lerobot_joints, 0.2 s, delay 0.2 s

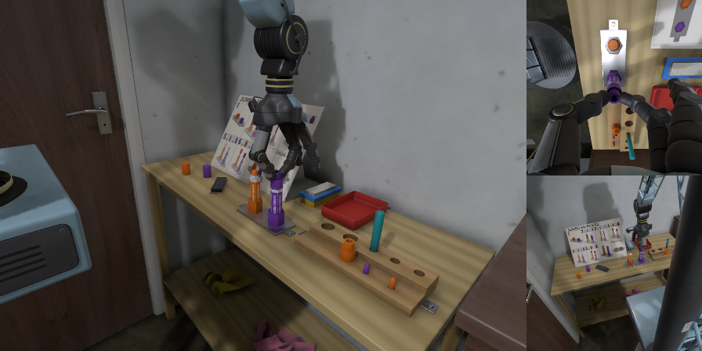R joints 3 22 2 124 -1 34 5, 586 -12 949, 1 0 -100, 100 -10 1, 13, tips 0 -19 174, 30 97 176, 0 17 176, -30 97 176. Torso joints 497. Camera 134 -455 1179, 63 69 -36, 74 -67 1
{"j1.pos": 3.3, "j2.pos": 22.3, "j3.pos": 2.3, "j4.pos": 123.6, "j5.pos": -1.2, "j6.pos": 33.6, "j7.pos": 5.4, "grip.pos": 9, "thumb_x.pos": 0.0, "thumb_y.pos": -19.3, "thumb_z.pos": 174.0, "index_x.pos": 30.3, "index_y.pos": 97.1, "index_z.pos": 175.7, "middle_x.pos": 0.0, "middle_y.pos": 17.0, "middle_z.pos": 176.4, "ring_x.pos": -30.3, "ring_y.pos": 97.2, "ring_z.pos": 175.7, "t1.pos": 497.4}

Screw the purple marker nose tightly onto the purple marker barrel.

{"j1.pos": -6.3, "j2.pos": 22.6, "j3.pos": -8.9, "j4.pos": 123.5, "j5.pos": 6.4, "j6.pos": 34.1, "j7.pos": 43.5, "grip.pos": 0, "thumb_x.pos": 0.0, "thumb_y.pos": 12.7, "thumb_z.pos": 157.0, "index_x.pos": 30.3, "index_y.pos": 96.4, "index_z.pos": 176.1, "middle_x.pos": 0.0, "middle_y.pos": -31.6, "middle_z.pos": 145.0, "ring_x.pos": -30.3, "ring_y.pos": 96.5, "ring_z.pos": 176.0, "t1.pos": 497.4}
